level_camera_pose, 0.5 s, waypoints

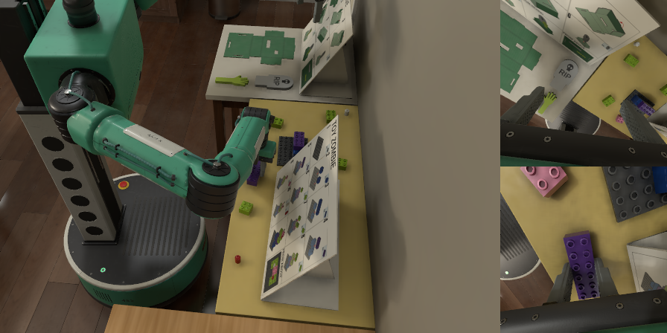R 14 1043 896, 1 100 -1, 96 -1 -29, 31. L 181 736 1307, -1 100 0, 35 0 -94, 110. Camera 1061, 0 75 66, 100 0 0
R504761474501600499596499471031 L545684577499600500535500406110

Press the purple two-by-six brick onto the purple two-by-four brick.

R509750477501600499597499475021
